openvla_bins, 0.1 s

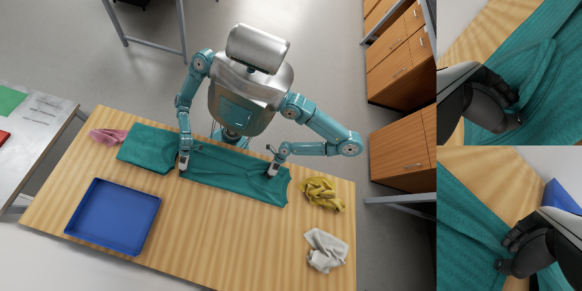R -204 138 1076, -7 36 93, -29 88 -37, 21, tips 15 29 124, 21 65 126, 4 65 125. L 315 167 1099, -5 30 95, 29 -91 30, 22, tips 15 -28 124, 21 -65 125, 4 -65 125. Base. Camera 1887, 7 -36 -93

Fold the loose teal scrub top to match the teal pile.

128 128 128 128 128 128 58 128 128 128 128 128 128 128 128 128 128 128 128 128 128 128 59 128 128 128 128 128 128 128 128 128 118 125 128
